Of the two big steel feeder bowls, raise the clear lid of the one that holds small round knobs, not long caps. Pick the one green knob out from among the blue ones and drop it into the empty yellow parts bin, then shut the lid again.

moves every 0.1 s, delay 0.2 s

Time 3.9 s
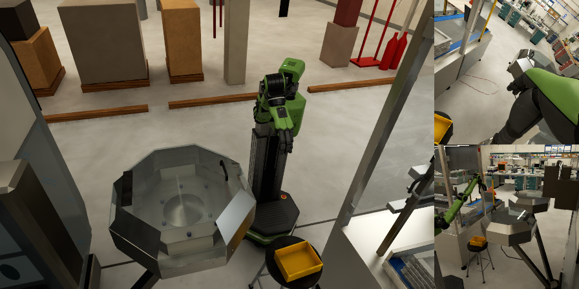C538 R562658459500600500522500402096t515488623i521606624m504606625r487607622e560657536

hold
R500498500
R500494500e500494500
R500488500e500488500
R500483500e500483500
R501479500e500480501
R500474500e500476502
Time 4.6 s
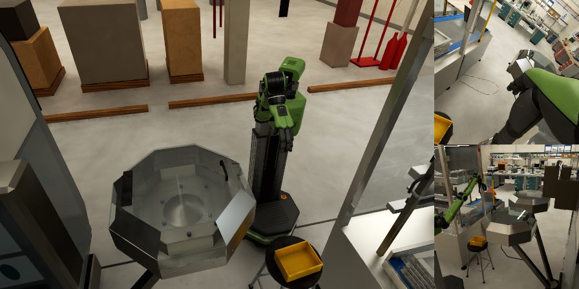C538 R562655459500600500522500402096t515488623i521606624m504606625r487607622e560653536

R500471500e500475502
R500472500e500476502
R500475499e500477501
R501476498e500477501
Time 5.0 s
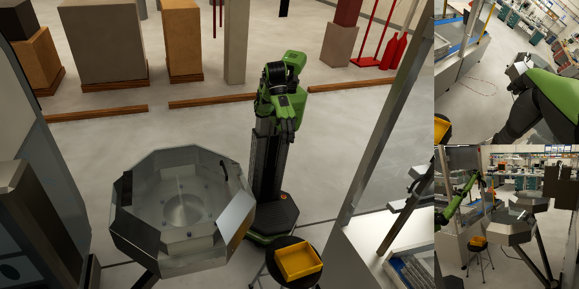C538 R562645460500600499522499402096t515488623i521606624m504606625r487607622e560645537

R500476498e500477500
R500476499e500478500
R500477499e500478500
R500476499e500477501
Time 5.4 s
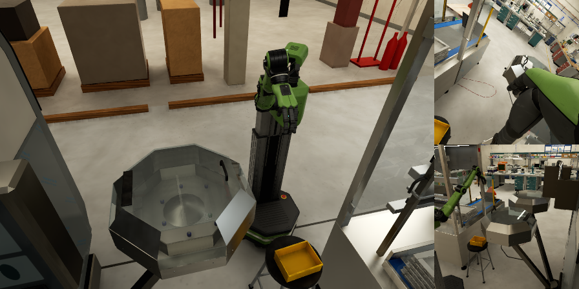C538 R562635460500600499522499402096t515488623i521606624m504606625r487607622e560635537

R500476499e500477500
R500476499e500477500
R500476499e500478500
R500476499e500477501
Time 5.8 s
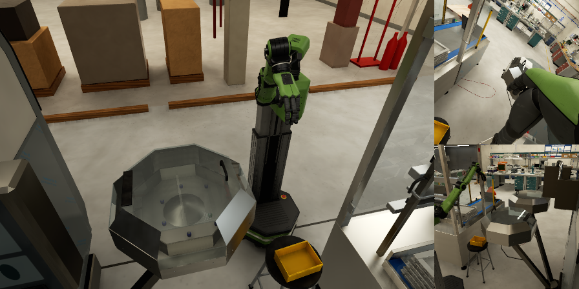C538 R562625460500600499522499402096t515488623i521606624m504606625r487607622e560625537

R500476499e500477501
R500476499e500477500
R500478499e500478499
R500483499e500481498
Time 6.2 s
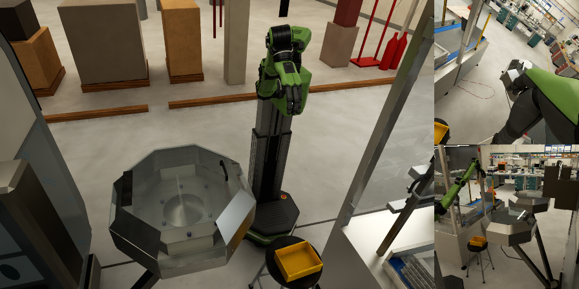C538 R562615460500600499522499402096t515488623i521606624m504606625r487607622e560615537

R500490499e500488499
hold
hold
hold
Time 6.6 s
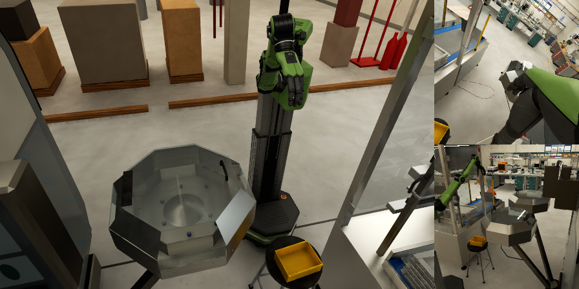C538 R562608459500600500522500402096t515488623i521606624m504606625r487607622e560607536

R501498501
hold
hold
Rt518509502i501507497m500503500r500501500
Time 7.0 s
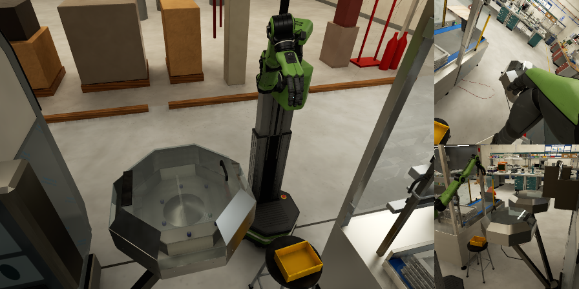C538 R562608459500600500522500402096t515488623i521606624m504606625r487607622e560607536

R500500500t548539497i502520490m500516497r499508497
Rt559569479i504529482m500529491r498521491
Rt536588459i505531476m500537482r497526486
Rt498578456i504519482m501529481r496526482
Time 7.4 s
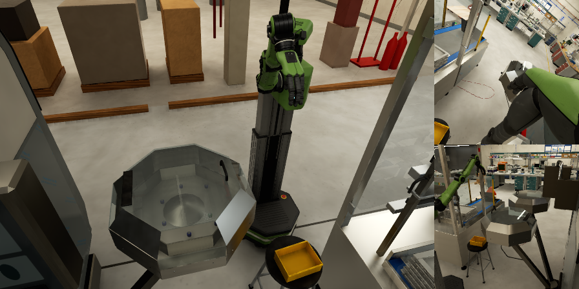C538 R562608459500600500522500402093t550510624i522618619m504617624r487612620e560607536

Rt481548471m501514489r497516486
Rt483520488i500501498m500506494r499506495
Rt491507497i499494505m500499501
Rt498500501i498472512m500481512r501489509
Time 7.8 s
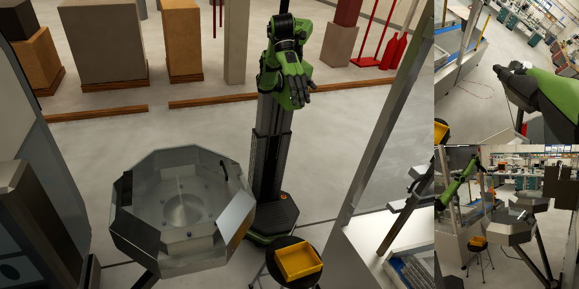C538 R562608459500600500522500402036t567595579i527641601m505650605r483640602e560607536

Rt503497502i497453507m500454515r502467514
Rt503496503i498451495m500444505r503448507
Rt505496501m500456494r503452495
Rr501473492
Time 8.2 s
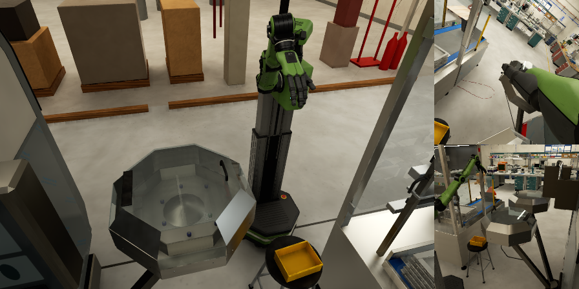C538 R562608459500600500522500402005t560600578i524610615m504629618r484627611e560607536

Rt502498501i500497498m500492496
Rr500497498
R500500500
R498501498499501500500
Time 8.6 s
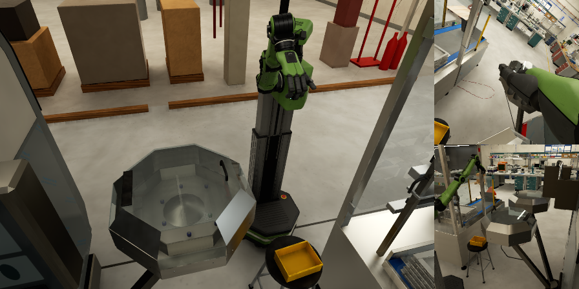C538 R562608459500600500522500402000t564596579i523581605m504584611r486580607e560607536

R496502496499502500500
R493506493498504500500
R490509491497505500500
R486514489496507501500
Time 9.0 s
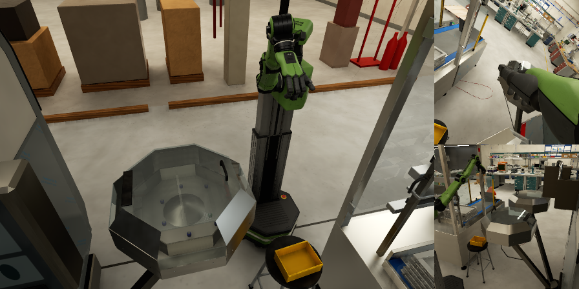C538 R560609458500600498519498402000t564596580i523580605m504584611r487579606e560611533

R484517489495508501500
R482522490494510501500
R480525492492511501500
R479529494491512501500
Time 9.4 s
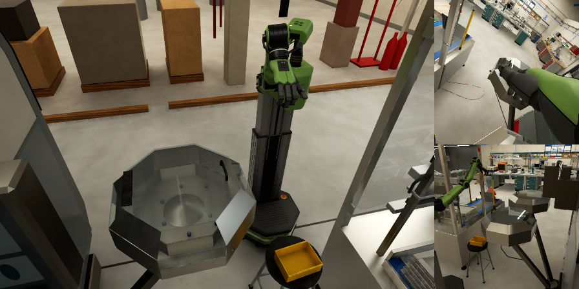C538 R554616453498600490507491401000t564596580i523580605m504584611r487579606e558628523

R477531496491513501500
R476535499491514501500
R476538503490515501500
R475541506490515501500
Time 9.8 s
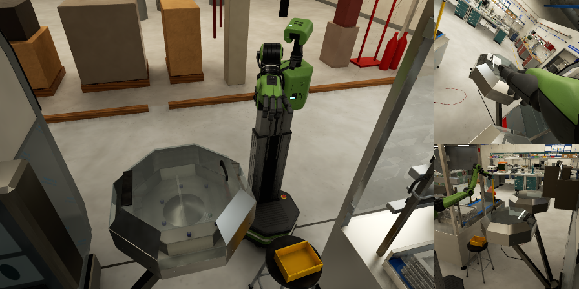C538 R544629450494597478488477403000t564596580i523580605m504584611r487579606e553651517

R475543508491515501500
R475544510492515500500
R475545512492515500500
R474545513493515500500
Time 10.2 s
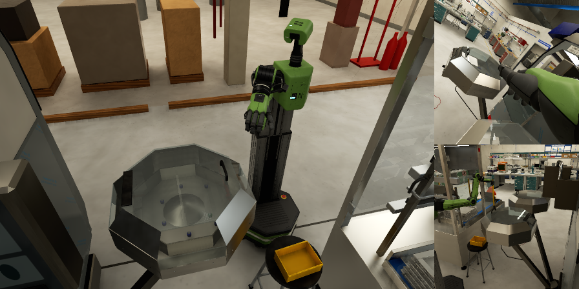C538 R533647453486593466467464413000t564596580i523580605m504584611r487579606e543677520

R474545513494514499500
R475545514494514498500
R476545515495514498500
R475544515495513498500
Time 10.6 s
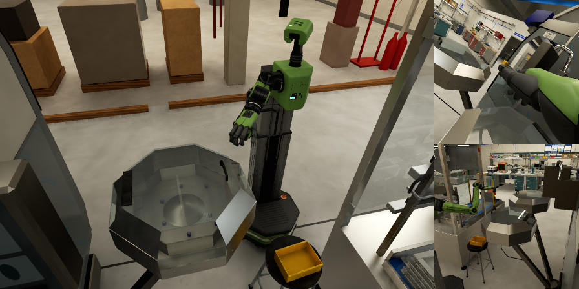C538 R522666458479590461449456426000t564596580i523580605m504584611r487579606e529696532

R475543515496513497500
R476542515496512497500
R478539515497511497500
R481534513498510497500
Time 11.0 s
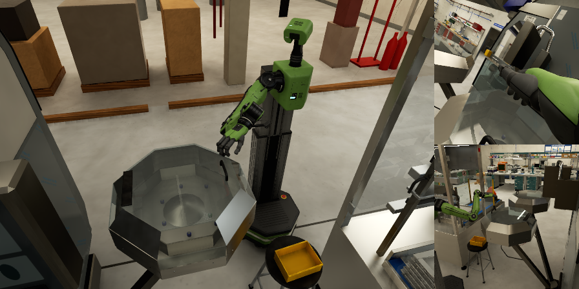C538 R513682464475588459436453438000t564596580i523580605m504584611r487579606e518703545

R485527510498508498500
R489519507499505499500
R493512505499504499500
R497506503
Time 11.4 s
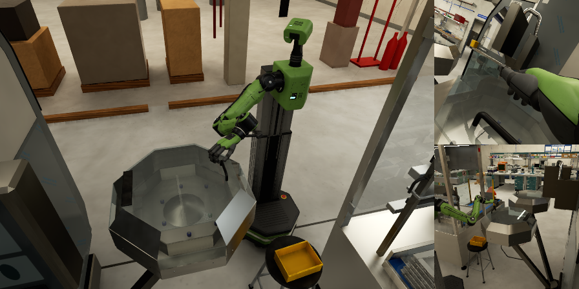C538 R504697469473587459427453450000t564596580i523580605m504584611r487579606e507705559

hold
hold
hold
R500505500i499487493m500486492r501486492
R499511500500499500500
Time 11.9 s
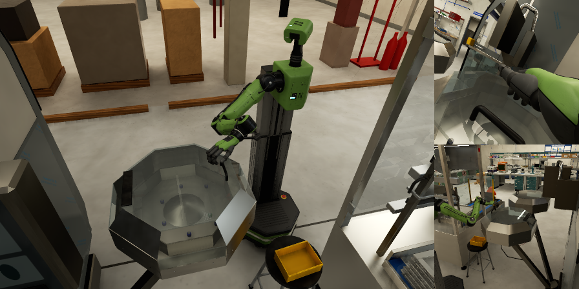C538 R503698470473587459426454451000t564596580i523580605m504584611r487579606e506705560

R498514500i499488492m500486492r501487492
R498514500500499500500i500497498m500497498r500497498
R499514499500499500500t498501500i500497498m500497497r500497498
R500515499500498500500t501500500m500498499
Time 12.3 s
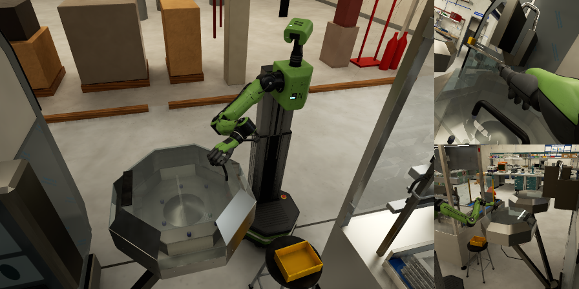C538 R503702470473587459426454451000t564596580i522567597m504570603r488565598e505706562

R501515499500498500500t501500500
R502514499500497500500t501500500
R506512500500497500500
R510510501500496500500
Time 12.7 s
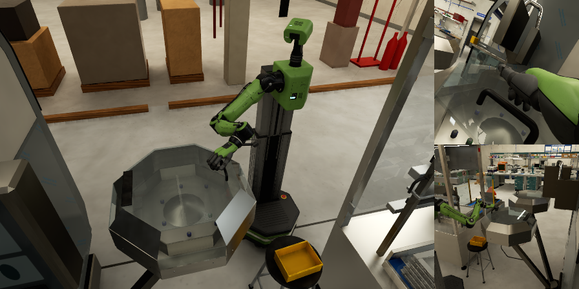C538 R503708470474587458428454449000t565596580i522565596m504567601r488562596e504707565

R513506501500496500500
R514502501501497499500
R512496501500499499500
R509490501499500498500
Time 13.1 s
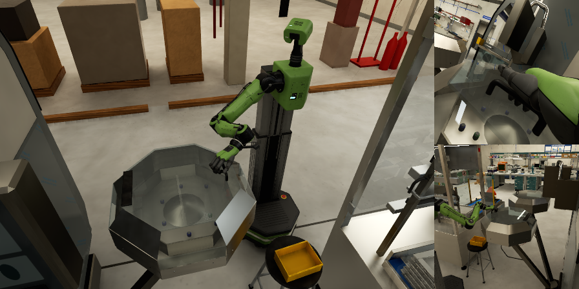C538 R507713470477587457431454444000t565596580i522565596m504566601r488562596e505710567

R505485500499502498500
R504480500499503499500
R504479500499503499500i501500497
R503479500498503499500
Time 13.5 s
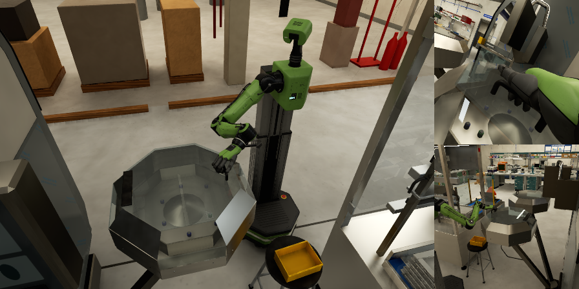C538 R508711470479588457429456445000t565596580i522565597m504566601r488562596e506710565

R502481500498503499500i501499497
R502483500499502500500i500498497
R502487500
R503491501i500499497
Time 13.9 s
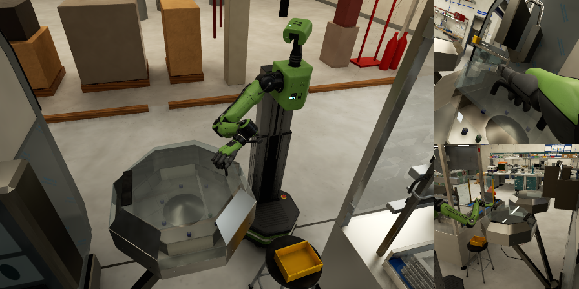C538 R508704469479588457424458450000t565596580i523565596m504566601r488562596e509709560

hold
hold
Rt505492503
Rt501492504
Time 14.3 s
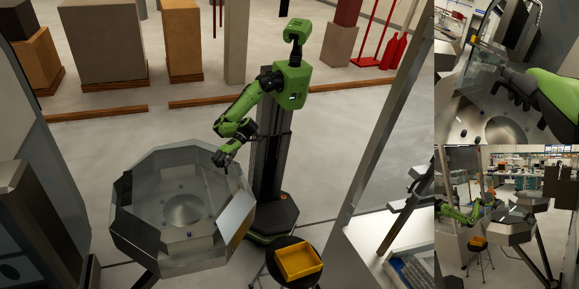C538 R508703469479588458424458450000t565596580i522565596m504566601r488562596e509709560

Rt506489505
Rt525468507
Rt526468506
Rt522466504
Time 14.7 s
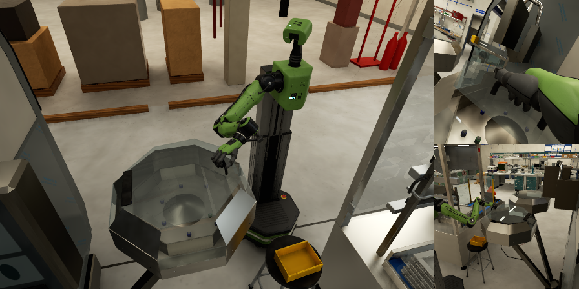C538 R508703469479588458424458450000t569586585i522565596m505566601r488562596e509709560

Rt513469502
Rt508470502
Rt503471503
Rt497472505
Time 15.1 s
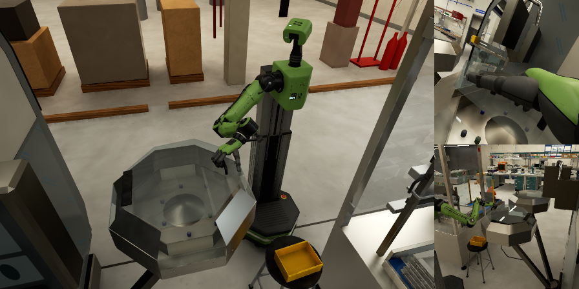C538 R508703469479588458424458450008t598543591i522565596m504566601r488562596e509709560

Rt493472505
Rt491472504
R503493501499500501500t491480504
R502489501499501500500t491488504
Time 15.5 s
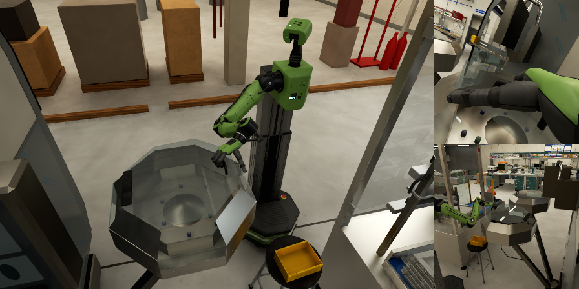C538 R508703469479588458424458450043t594508597i522565596m504566601r488562596e509709560

R501483500499502500500t488493508
R500477500499503499500t485495509
R499472499499503499500t484496509
R497467499498504498500t483497508
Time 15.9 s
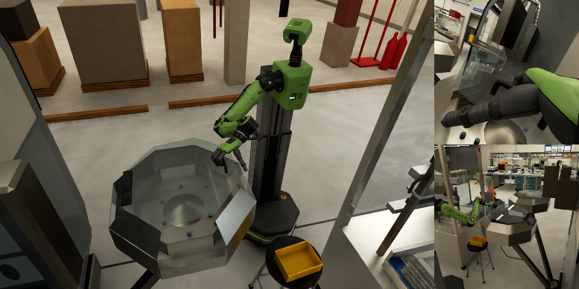C538 R508699469479588458422459453061t578490606i522565595m504566601r488562596e510708557

R495464498497504498500t481498508
R494462498497504498500t479498508
R492462498497504498500t477499507
R491463497496504497500t478500505
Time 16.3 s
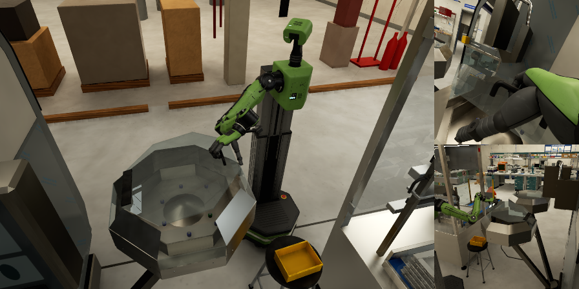C538 R506688468480588457418461458064t558487616i522564595m504566601r488562596e512704552

R490463497496503498500t481501503
R488463497497502498500t481501502
R487464497497502498500t479502501
R486466497496501499500t477504500
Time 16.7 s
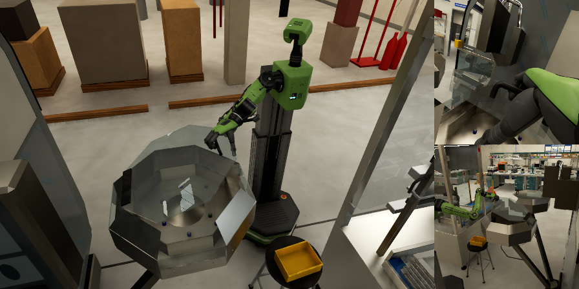C538 R501673466483587454413465465064t529486622i522564595m504566601r488562596e514695543

R484469496496501500500t478508500
R485472496496500500500t478512500
R487477497497500500500t484508499
R489483497497499500500
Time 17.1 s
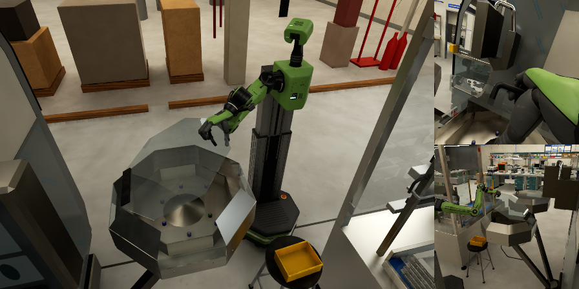C538 R496661464485586452411466468063t507488622i522565596m504566601r488562595e514688539

R491487497497499500500
R493490498
hold
hold
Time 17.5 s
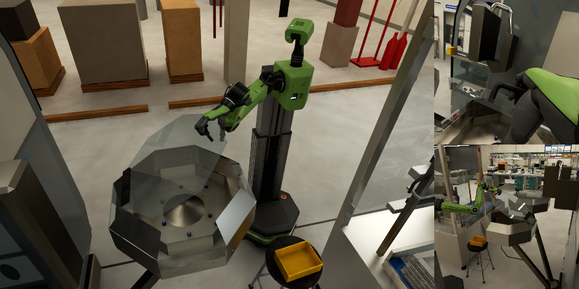C538 R493658464485586451411467469060t501492621i522566597m504566601r488563595e514685538

R496495498
Rt512496501i500498497
Ri500500505m500501502
Rt510497501i499511522m500508511r500503509
Rt505500501i499529528m500523520r500517520
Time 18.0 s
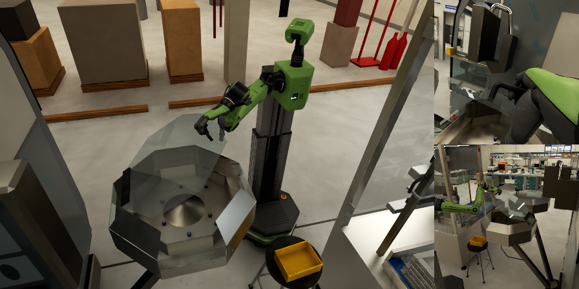C538 R493657464484586451411466469062t508489622i522566597m504566601r488563595e513685539

Ri499534519m500531519r500534524
Rt500504501i500526504m500528511r500538516
R498499495r500525505
Rt499504501m500509501
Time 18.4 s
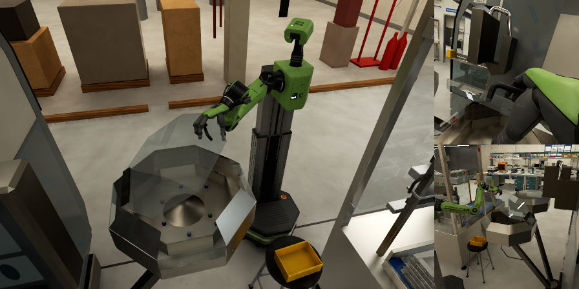C538 R493656465484585449411465470093t516484622i521594626m504588621r488580617e513685539

Rr500504499
Rt500503501r500502500
R497498497
R494494499
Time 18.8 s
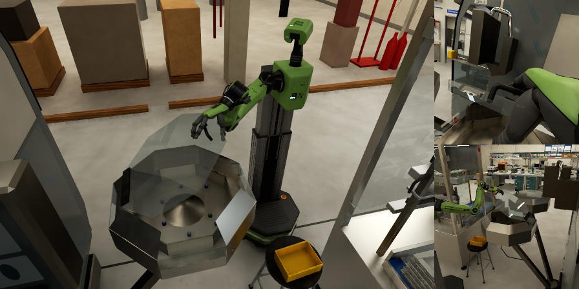C538 R493656464484584449412465469096t515487622i521605624m504606625r488606622e514685539

R490489501500500500500
R485483504t500503501
R481477506500500500500t499504501
R478471509500500501500
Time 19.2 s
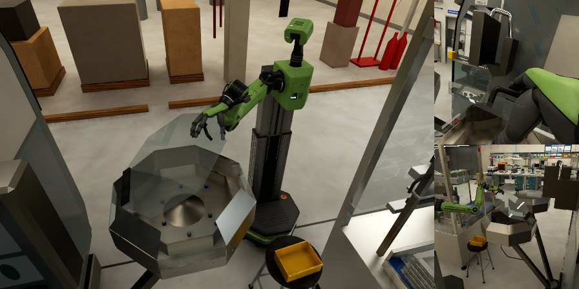C538 R492654464484584448412464469096t516487622i521605624m504607625r488607622e514684538

R474468511499499501500t497505501
R470465514499500501500
R466464517
R465464519499500500500t495504500
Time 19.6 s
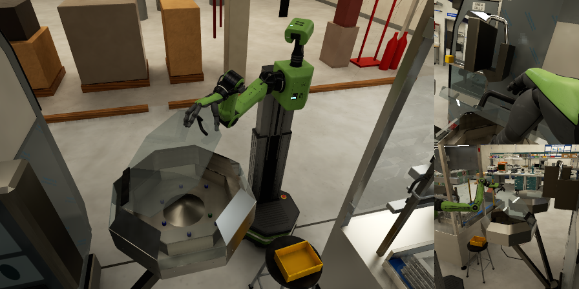C538 R485643467482584448413462469096t518488623i521605624m504607625r488607622e512677538

R465465520498500500500
R465466520497500501500t495503500
R464469520496500501500
R461473520495501500500t495502500
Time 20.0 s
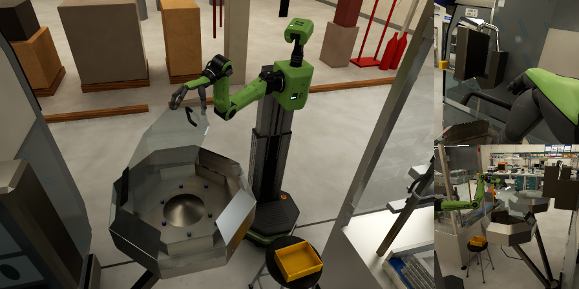C538 R471628476481582446413460471096t517491623i521605624m504607625r488607622e509664539

R457478520495501499500
R453486520496502498500
R450493519496503498500
R450497517496504498500
